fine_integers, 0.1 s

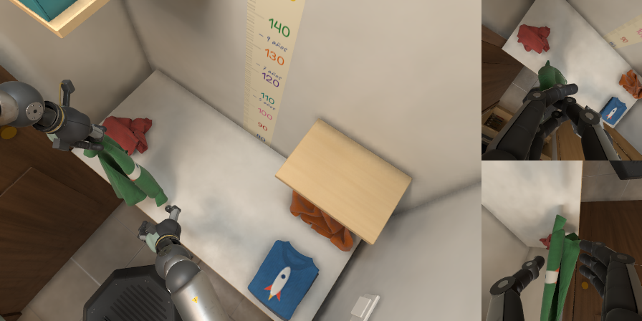R 477 -9 282, 21 61 -76, -98 7 -21, 55, tips 0 -37 145, 23 36 146, 0 36 147, -23 36 147. L 531 185 491, 22 2 -98, 55 -83 11, 0, tips 0 -7 141, 23 14 139, 0 -19 152, -23 13 139. Base. Camera 494 -283 1176, 28 21 -94, 61 -79 1
47745,-868,28192,-17557,17564,4043,5515,0,-3704,14488,2303,3589,14646,0,3581,14693,-2303,3564,14671,53076,18462,49102,29379,9127,3342,0,0,-746,14083,2303,1399,13931,0,-1912,15223,-2303,1303,13919,0,0,0

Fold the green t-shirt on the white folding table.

48279,-34,27244,-17167,17137,4242,6174,0,-4204,14488,2303,3989,14646,0,3981,14693,-2303,3964,14671,54527,18280,49123,29882,7003,3765,0,0,-2456,12693,2303,1368,13931,0,1679,13647,-2303,1232,13914,1,-10,-4
